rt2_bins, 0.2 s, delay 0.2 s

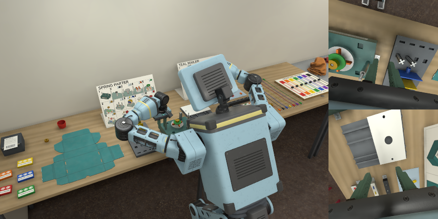R 614 -224 979, -1 0 -100, 100 -2 -1, 60. L 441 216 932, -1 0 -100, 1 100 0, 25. Base. Camera -766 738 2002, 74 -33 -58, -42 -91 -1

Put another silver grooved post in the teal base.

0 128 128 128 128 128 128 116 130 159 120 128 128 128 197 128 128 128
